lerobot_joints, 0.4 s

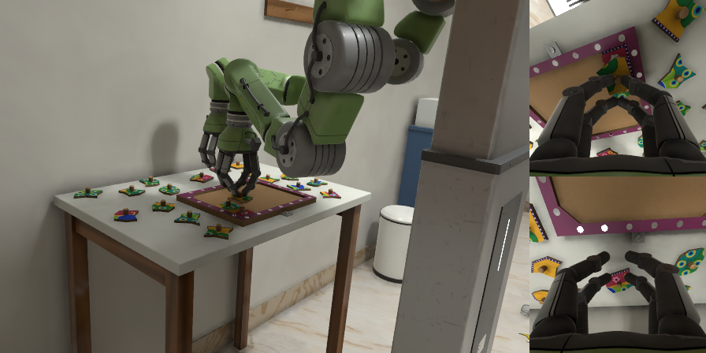R joints -16 21 35 41 139 120 67, 589 -53 63, 0 0 -100, 3 100 0, 20, tips 18 -18 147, 18 18 147, -18 18 147, -18 -18 147. L joints -21 -15 30 100 115 154 27, 384 80 63, 0 0 -100, 34 94 0, 7, tips 18 11 147, 18 -12 147, -18 -6 145, -18 6 145. Torso joints 709. Base. Camera -311 803 363, 62 -74 -26, -75 -66 7
{"right_j1.pos": -15.9, "right_j2.pos": 21.4, "right_j3.pos": 34.8, "right_j4.pos": 40.7, "right_j5.pos": 139.3, "right_j6.pos": 119.6, "right_j7.pos": 66.8, "right_grip.pos": 16, "right_thumb_x.pos": 18.4, "right_thumb_y.pos": -18.1, "right_thumb_z.pos": 146.9, "right_index_x.pos": 18.4, "right_index_y.pos": 18.2, "right_index_z.pos": 146.8, "right_middle_x.pos": -18.4, "right_middle_y.pos": 17.5, "right_middle_z.pos": 146.7, "right_ring_x.pos": -18.4, "right_ring_y.pos": -17.7, "right_ring_z.pos": 146.6, "left_j1.pos": -21.2, "left_j2.pos": -15.5, "left_j3.pos": 30.4, "left_j4.pos": 99.9, "left_j5.pos": 115.2, "left_j6.pos": 153.6, "left_j7.pos": 26.6, "left_grip.pos": 6, "left_thumb_x.pos": 18.4, "left_thumb_y.pos": 10.7, "left_thumb_z.pos": 147.1, "left_index_x.pos": 18.4, "left_index_y.pos": -12.4, "left_index_z.pos": 147.4, "left_middle_x.pos": -18.4, "left_middle_y.pos": -5.9, "left_middle_z.pos": 145.4, "left_ring_x.pos": -18.4, "left_ring_y.pos": 6.0, "left_ring_z.pos": 145.5, "t1.pos": 709.0, "forward.pos": 0.0, "left.pos": 0.0, "turn_left.pos": 0.0}

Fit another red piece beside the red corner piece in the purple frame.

{"right_j1.pos": -15.8, "right_j2.pos": 22.3, "right_j3.pos": 34.0, "right_j4.pos": 40.1, "right_j5.pos": 139.7, "right_j6.pos": 119.0, "right_j7.pos": 67.0, "right_grip.pos": 16, "right_thumb_x.pos": 18.4, "right_thumb_y.pos": -18.6, "right_thumb_z.pos": 146.1, "right_index_x.pos": 18.4, "right_index_y.pos": 17.9, "right_index_z.pos": 146.1, "right_middle_x.pos": -18.4, "right_middle_y.pos": 17.3, "right_middle_z.pos": 146.9, "right_ring_x.pos": -18.4, "right_ring_y.pos": -17.4, "right_ring_z.pos": 146.9, "left_j1.pos": -21.0, "left_j2.pos": -15.0, "left_j3.pos": 30.2, "left_j4.pos": 99.3, "left_j5.pos": 115.4, "left_j6.pos": 153.5, "left_j7.pos": 26.6, "left_grip.pos": 0, "left_thumb_x.pos": 18.4, "left_thumb_y.pos": 2.7, "left_thumb_z.pos": 143.9, "left_index_x.pos": 18.4, "left_index_y.pos": 0.5, "left_index_z.pos": 142.5, "left_middle_x.pos": -18.4, "left_middle_y.pos": 0.8, "left_middle_z.pos": 142.0, "left_ring_x.pos": -18.4, "left_ring_y.pos": -0.7, "left_ring_z.pos": 142.1, "t1.pos": 709.0, "forward.pos": 46.8, "left.pos": -1.0, "turn_left.pos": 0.0}
